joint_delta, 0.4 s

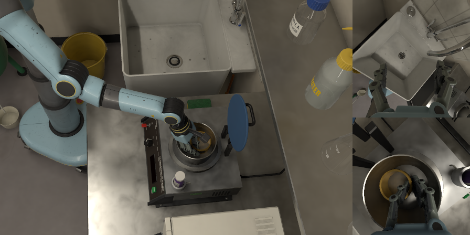R joints 32 25 49 13 -59 -155, 590 -538 123, 37 -23 -90, -62 -79 -5, 5. L joints 30 0 90 0 -95 -136, 601 241 276, 41 0 -91, 64 -71 29, 104. Torso joints 736. Camera 390 -1029 1378, 11 44 -89, 99 -11 6

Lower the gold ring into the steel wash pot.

R501499497499502500511
